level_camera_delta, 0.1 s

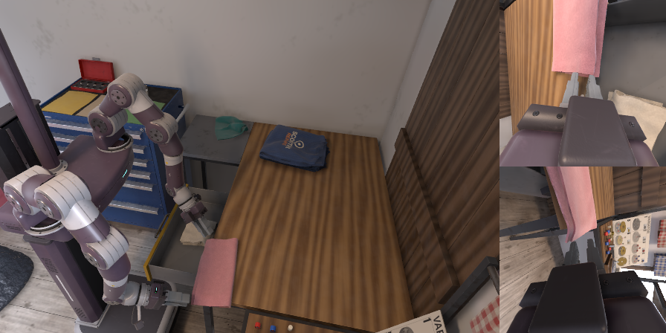R -186 1034 538, 92 39 9, 40 -91 -8, 19. L -140 1031 825, 57 70 -44, -72 68 14, 19. Base. Camera 1865, 2 64 77, 100 -3 0

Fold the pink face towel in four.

R500500500501501500500 L499499501500500500500 B500500500
